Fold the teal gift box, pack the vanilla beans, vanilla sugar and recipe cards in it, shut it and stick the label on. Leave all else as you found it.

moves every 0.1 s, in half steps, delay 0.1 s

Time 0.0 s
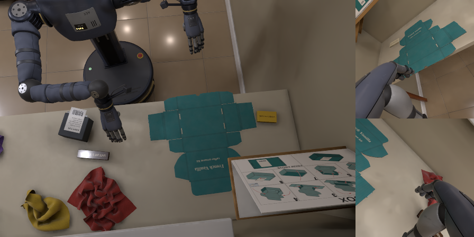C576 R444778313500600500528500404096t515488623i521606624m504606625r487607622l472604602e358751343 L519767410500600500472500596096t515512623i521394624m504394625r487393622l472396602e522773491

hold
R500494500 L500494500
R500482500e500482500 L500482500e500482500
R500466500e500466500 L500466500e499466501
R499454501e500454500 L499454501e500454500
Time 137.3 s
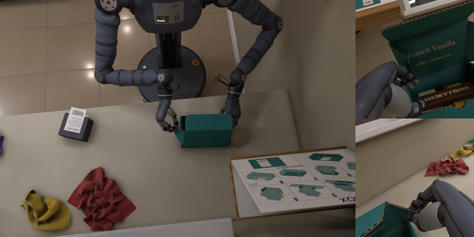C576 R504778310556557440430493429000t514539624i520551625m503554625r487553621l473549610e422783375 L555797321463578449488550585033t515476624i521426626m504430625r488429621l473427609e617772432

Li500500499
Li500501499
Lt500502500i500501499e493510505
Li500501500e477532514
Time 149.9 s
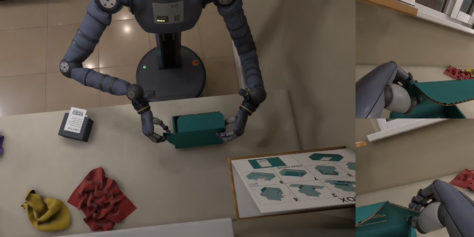C576 R494776303575559469473485405009t515534625i521557626m504558626r488558622l473562609e391761374 L550776306420556479489521597002t514462624i521446626m504444623r488444621l472448609e590790412

R500500500t500505500i500494500m500495500r500495500l500496500
R501500501501504499500t499500500m500495500r500495500l500496500
R503502506501512499500t500504498i500498499m500499499r500498499l500492500
R506504511500522497500t501511496i499497497m500499498r500497499
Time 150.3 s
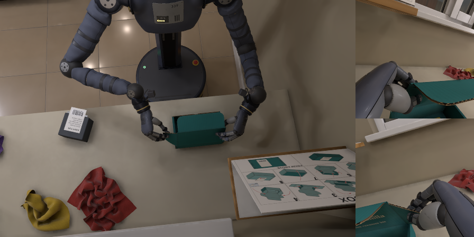C576 R494776303574559468470486406001t515536625i521552626m504553626r488554622l473557609e393763374 L550776306420556479489521597002t514462624i521446626m504444623r488444621l472448609e590790412

R509506517500532494500t502517494i499495497e540538498
R511504521501538493500t502516494i499494497m500498498l500499500 Lt500481493m500504498
R514504523501538493500m500497499r501496498
R519506523501536496500t502514495i500493497r501495498
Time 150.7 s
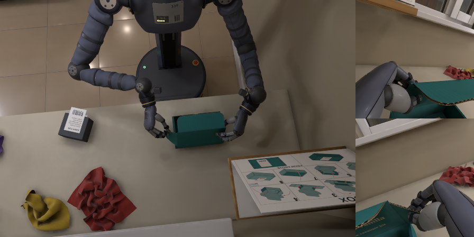C576 R495777306567556451449488415000t515539624i520552625m504554625r487555623l473551609e402772374 L550776306420556479489521597002t514463624i521446626m504444623r488444621l472448609e590790412

R525504523501532496500
R529504521501528496500r500496498 Lt501480492m500505498
R535504518500524494500e569524490 Lt502477490i499518492m501506497r500504498
R539502514500516497500 Lt502473488i498520491m501507497
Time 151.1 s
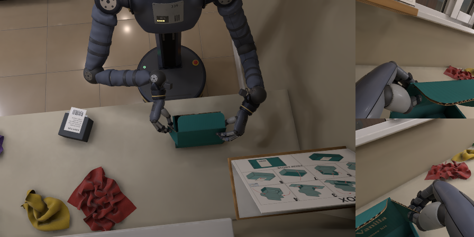C576 R499778310556555438430490429000t515540624i521554625m504554625r487552621l473551609e417779373 L551776306420556479489521597002t513462624i521446626m504444623r488444621l472448609e590790411

R539500508500510500500t501512496r500499500 Lt503472487i500521490m501507496
R533500503 Li502522489
R526498502 Li499521489
R517498502t498513495
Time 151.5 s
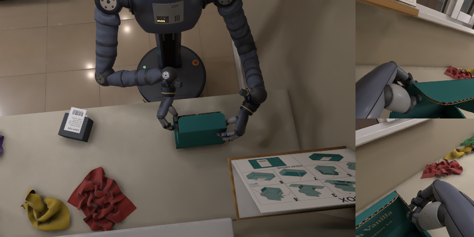C576 R505778311551554433425491435000t517539624i521556626m504552624r487551621l473551609e425781372 L551776305420556478488521597001t513462624i521447626m505445623r488444621l472448609e590790411

hold
hold
R504500501t497511496i500489497m500498499
R500502503t498505498i500495498m500499499
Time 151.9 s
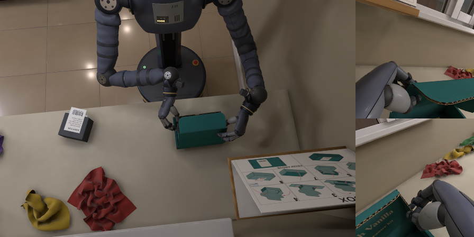C576 R505778312551554433424491435001t518539624i521557626m504553625r487551621l473551609e425781372 L551776305420556478488521597001t513462623i520446625m505445623r488444621l472448609e591790412

R503504506t500499500i500501500m500501500
R507504507500494500500t500498500i500502500m500502500r500502500l500502500
R509504511499494499500t500497500i500503500m500504500r500504500l500504500 L493504505494502500500
R506508514496494499500t500496500i500503500m500505501r500505500l500505500 L495506509490500499500
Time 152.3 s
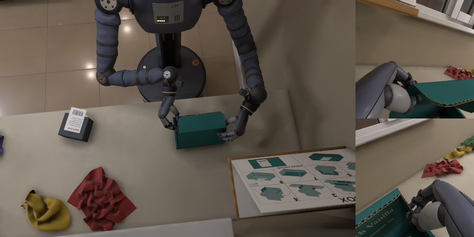C576 R506779313552554434426491434006t518537624i521561627m504554624r487552621l473553609e424781373 L551776306420556478489522597001t513462624i520446625m505445623r488444621l472448609e590790412

R505514518492494500500t499490500i500507499m500511501r500514500l499513500 L494508516484500499500
R504520522489494501500t498487500i500512498m500513500r500517501l500517500 L492510520480500498500
R504524525486494501500t498489500i500511498m500512500l500514500e481506515 L493514523476500497500
R501524525484494499500i500508498r500508500l500510500 L494516524473500497500
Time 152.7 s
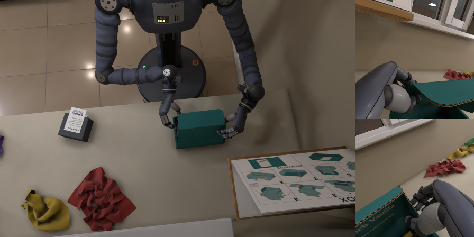C576 R507782318555548432428485432031t516525624i521574625m504568625r487569622l473569609e421783376 L550777309421554470489536593001t513462624i520446625m505445623r488444621l472448609e588793419

R500528524484494499500i500503499r500503500 L493518526470502497500
R500532524483494501500t499499500i500499500l500502500 L493520526467502497500
R498534520480494501500 L493522526467500497500
R494534519482492499500i500496501 L494522524467500497500
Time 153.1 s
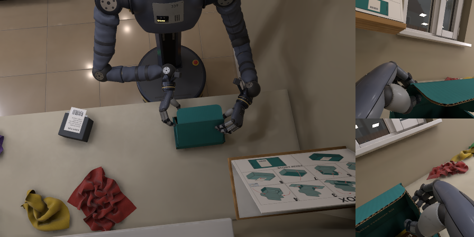C576 R506788323558539428431476431037t515522624i521578624m504572625r487572622l472574609e417785380 L550780314422547459491557582001t513462624i520446625m505445623r488444621l472448609e583797429

R488530513483492501500i500494500 L494522522470500497500
R483526506486494501500i500494500e473496508 L497522519472500498500t505473488r501505498
R482516499492498500500i500494500 L496520516477500498500
R481506497494500500500 L496516510483500498500
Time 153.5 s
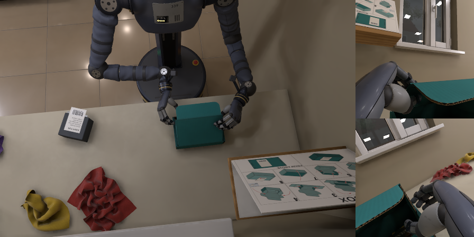C576 R503793324561532427434469432034t515522624i521572625m504571625r487572622l472574609e412785383 L549784318423539450492572569001t513462624i520446625m505445623r488444621l472448609e574801434

R485504513i500499500 L497512506490500499500
R490506532i500501500
R493508543
R488508543t500495500i500505500m500505500r500505500l500505500e488506516
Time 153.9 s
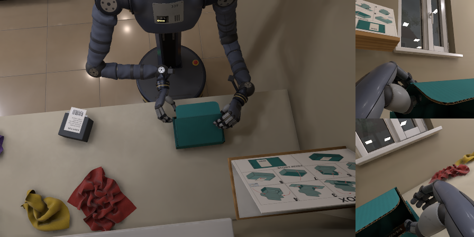C576 R501794330561531427434468432034t515522624i521571625m504571625r487572622l472574609e409786386 L549785319423537448493576565001t513462624i520446625m505445623r488444620l472448609e571802434

R467498527t500494500i500506500m500506500r500506500l500506500e468492511
R445484507t500496500i500504500m500504500r500504500l500504500e447476508
R432472489t500495500i500505500m500504500r500504500l500504500e432462506
R430470479t500497500m500503500e432456506
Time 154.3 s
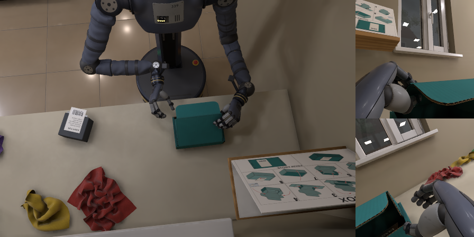C576 R491792333561531427434468432045t515517624i521577625m504577625r487577622l472579609e399782388 L549785319423537448493576565001t513462624i520446625m505445623r488444620l472448609e571802434

R454480485e456470503
hold
hold
R501500499
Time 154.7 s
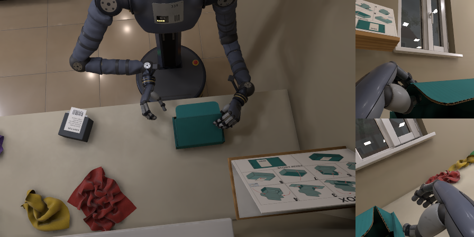C576 R485789331561531427434468432050t515515624i521579625m504579625r487580622l472582609e394778389 L549785319423537448493576565001t513462624i520446625m505445623r488444620l472448609e571802434

hold
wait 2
R499498501
hold
hold
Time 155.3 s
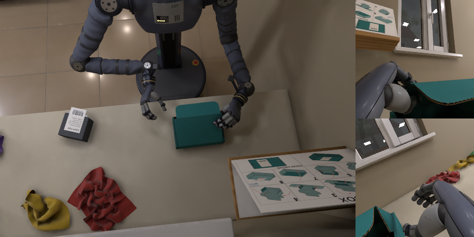C576 R485789331561531427434468432050t515515624i521579625m504579625r487580622l472582609e394778389 L549785319423537448493576565001t513462624i520446625m505445623r488444620l472448609e571802434

hold
R497478494503498506500t500494500i500505500m500505500r500506500l501503500
R495456493506494508500t500496500i500504500m500504500r500504500l500504500
R494444492508492510500t500490500i500510500m500510500r500510500l500509499
R501448493509492514500e488468475
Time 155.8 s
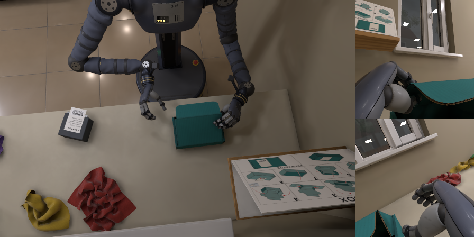C576 R484783330561535429437468429058t515511624i521583625m504583625r487584622l473585609e391774387 L549785319423537448493576565001t513462624i520446625m505445623r488444620l472448609e571802434

R526456486512490519500l500505499e514474456 Lt504474488m500508496
R556470483517486523500e540484442
R567478486520484526500l500501500e554488438
R562480489521484527500e555482439
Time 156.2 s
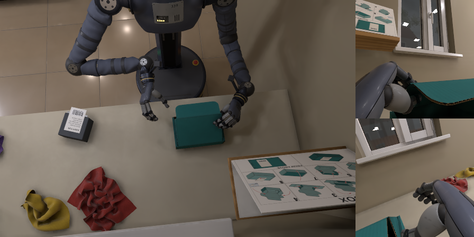C576 R492775328561551439448467421071t515504624i521590625m504590625r487590622l472592608e398770376 L549785319423537448493576565001t513462624i520446625m505445623r488444620l472448609e571802434

R555484490520484529500e554478444
R552486493518484528500e553474448
R549490494520484526500
R546492494521484527500
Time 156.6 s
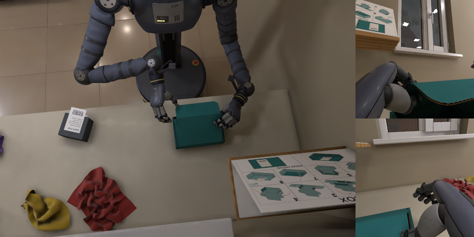C576 R503773327554571455465470411072t515504624i521590625m504590625r487591622l473592608e409765365 L549785319423538448493576565001t513462624i520446625m505445623r488444620l472448609e571802434

R545494492520484529500
R544494494518484528500
R542496492520484526500
R539498493520484526500e551462468
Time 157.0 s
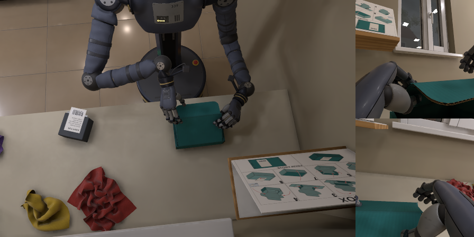C576 R512772326542586472481478404072t515504624i521590625m504590625r487591622l473592608e421759357 L549785319423537448493576565001t513462624i520446625m505445623r488444620l472448609e571802434

R539500493520484526500e551462471
R539502493518484528500e556464475
R538502494518484528500
R539504495520484526500
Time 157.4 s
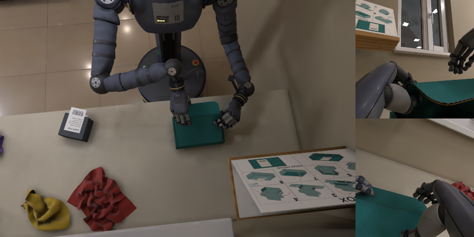C576 R520773325526596489496489401072t515504624i521590625m504590625r487591622l473592608e432751351 L549785319423537448493576565001t513462624i520446625m505445623r488444620l472448609e571802434

R538506497520484526500
R538506497518484528500
R534506498518486525500
R530508500515488522500
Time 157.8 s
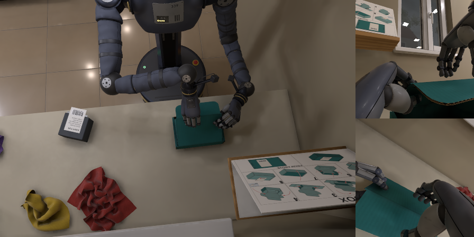C576 R528774326507600505509504400072t515504624i521590625m504590625r487591622l473592608e445745349 L549785319423537448493576565001t513462624i520446625m505445623r488444620l472448609e571802434

R517522502
R504534504500498503500
R497532503496500499500
R499518501491500498500t500501500i500498500r500499500l500499500
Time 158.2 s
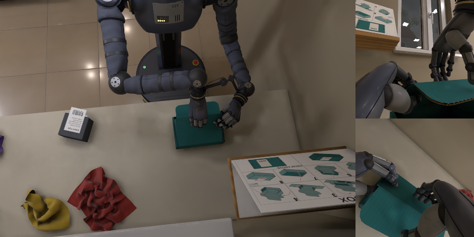C576 R531779327499600510512510401072t515504624i521590625m504590625r487591622l473592608e448747350 L549785319423537448493576565001t513462624i520447625m505445623r488444620l472448609e571802434

R500512500483500498500m500499500
R499512501476500497500t500503500i500497500m500497500r500497500l500498501e490502499 Li499520490r500505497
R499512501470500497500t501507500i500496500m500498500r500493500l499500500
R500512500469500496500t501509500i500495500m500498500r500496500l499499500
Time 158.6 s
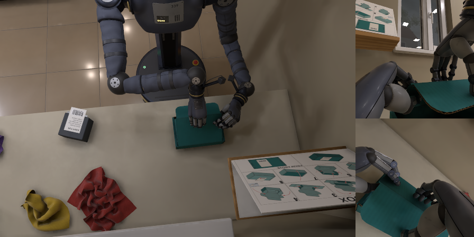C576 R530782326501600496513496401069t515504624i521588625m504588625r487589622l473588610e446748350 L549785319423538448493575565001t514462624i522447625m505445623r488444620l472448609e572802434

R500512500469500496500t501510500i500495500m500498500 Lt504473488i497517492
R500512497466500496500i500495500m500497500r500496500l500495500
R500514497466500496500t501508500i500495500m500497500r500495500l500495500
R501514496466500496500i500496500m500497500r500494500l500495499
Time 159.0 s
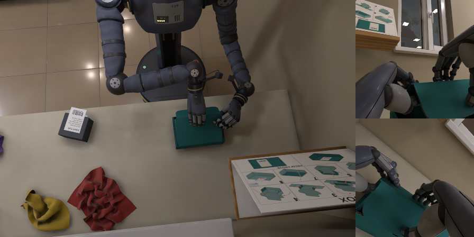C576 R531784325504596472512471405059t515510624i521583625m504586625r487583622l473584610e445750351 L549785319423538448493575565001t514462624i522447625m505445623r488444620l472448609e572802434

R500514497466500496500t501507500i500496500m500497500r500496500l500497500e503506503 L499504501497500500500
R500516497467500497500t501507500i500496500m500497500r500497500l500497500 L499506504494500500500
R500518500470500497500i500496500m500497500r500497500l500497500 L497508506490500499500
R497522503473502497500t501507499m500497499r500497500 L499512507487500499500e486502506
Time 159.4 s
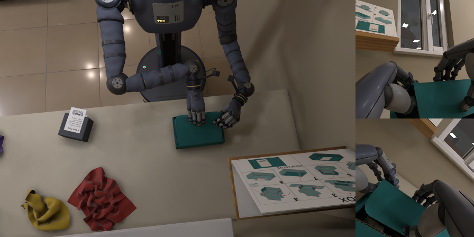C576 R531786324506586449511449415051t515514624i521579625m504582625r487578622l473580609e446752352 L549786319423536447493577563001t514462624i522447625m505445623r488444620l472448609e569803434

R497522506476502497500 L498514509484500499500e489502506
R499522507481500497500t500504500m500499500r500499500 L498516509483500498500e487502505
R499522507486500498500t500501500i500499500m500501501r500500499 L498518509481500497500e486502503
R499520504487500499500t500499501i499500500m500500501r500501500 L499516507483500498500i497518491m500508495e486502501
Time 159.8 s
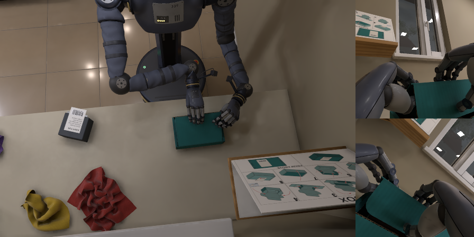C576 R531790326509577436510436424048t514516624i521578625m504580625r487577622l473578609e448755353 L549788321424531443494585553001t514462624i522447625m505445623r488444620l472448609e567803435

R500514503i500501500 L499510504489500501500e492502500
Rt500501500i500501500
R499502499500502500500i501500500 L497500500500500500500t503475490i495513494m500507496r501504498
Ri500499500r500499500 Lt504474489i494514494
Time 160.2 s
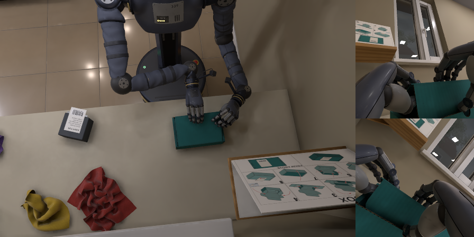C576 R531792327509574433510432427050t514514625i521579625m504580625r487578622l473578609e448757354 L549790322424527441495588547001t514463624i525448625m504446622r488445620l472448609e566803435

Rt501501500i500499500 Lt504472488i495516493
R500502497 Li498519491
L501502499t506473488i500521489
R501500499507500501500t501502500i500498500m500499500 Lt503486495i501512495m500504498r500502499
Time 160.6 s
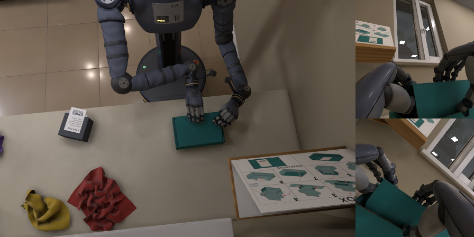C576 R531792327508574433509432427050t514514624i521579625m504580625r487577622l473578609e448757354 L548790322424527441495588547001t512463624i520447625m504445622r488444620l472448609e566803435

R503498497520500502500t502502500 L500504500497500500500t499500500i498500500m500500501r499500500e501500501
R504496498524500503500i500498500 L500506503494500500500t499501500i498498500m500498500r500498500l500498500e503500503
R503496500521500503500t502503500i500498500r500499500 Lt500502500i499497500m500497500r500497500l500497500
R501496501517498502500 L503502500t500503499i499497499m500496499r500496500l500495500
